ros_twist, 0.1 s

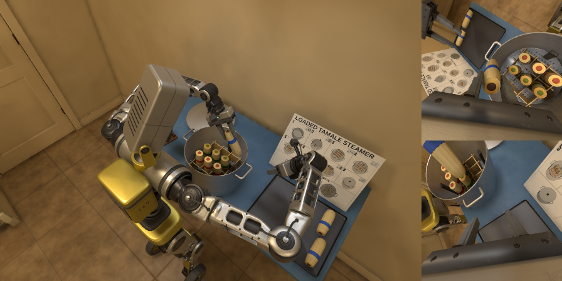R 397 -336 256, 5 56 -83, 93 -33 -17, 58. L 378 -107 308, 0 -56 -83, -38 77 -51, 36. Base. Camera -181 -513 1109, 47 43 -77, 66 -75 -2

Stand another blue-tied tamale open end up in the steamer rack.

right_twist: {linear: {x: 0.047, y: -0.151, z: -0.075}, angular: {x: -0.23, y: 0.26, z: -0.57}}
right_gripper: {position: 0.058}
left_twist: {linear: {x: 0.016, y: 0.053, z: -0.006}, angular: {x: 0.38, y: 0.34, z: 0.50}}
left_gripper: {position: 0.032}
cmd_vel: {linear: {x: 0.000, y: 0.000}, angular: {z: 0.00}}
